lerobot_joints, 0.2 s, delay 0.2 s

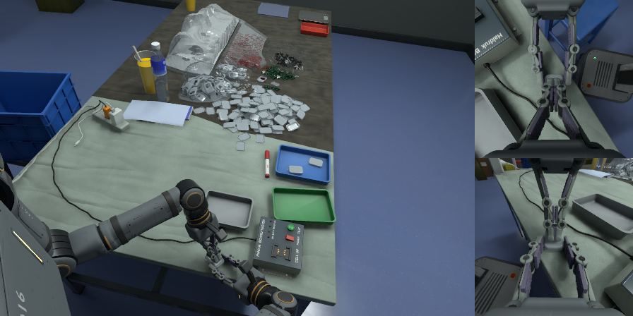R joints 27 -11 32 59 -80 60, 438 98 18, -20 90 -38, 98 22 1, 38. L joints -2 0 96 24 -88 -77, 434 121 31, 10 -42 -90, -97 -23 0, 0. Torso joints 761. Camera 233 -214 865, 41 55 -73, 84 -55 6
{"right_j1.pos": 26.7, "right_j2.pos": -10.6, "right_j3.pos": 31.6, "right_j4.pos": 58.8, "right_j5.pos": -80.4, "right_j6.pos": 60.1, "right_grip.pos": 36, "left_j1.pos": -2.4, "left_j2.pos": -0.2, "left_j3.pos": 96.4, "left_j4.pos": 24.3, "left_j5.pos": -87.9, "left_j6.pos": -76.5, "left_grip.pos": 0, "t1.pos": 760.7}

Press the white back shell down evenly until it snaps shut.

{"right_j1.pos": 27.5, "right_j2.pos": -10.6, "right_j3.pos": 30.2, "right_j4.pos": 59.0, "right_j5.pos": -80.5, "right_j6.pos": 59.8, "right_grip.pos": 35, "left_j1.pos": -2.0, "left_j2.pos": -0.3, "left_j3.pos": 94.0, "left_j4.pos": 24.1, "left_j5.pos": -86.3, "left_j6.pos": -77.2, "left_grip.pos": 0, "t1.pos": 759.5}
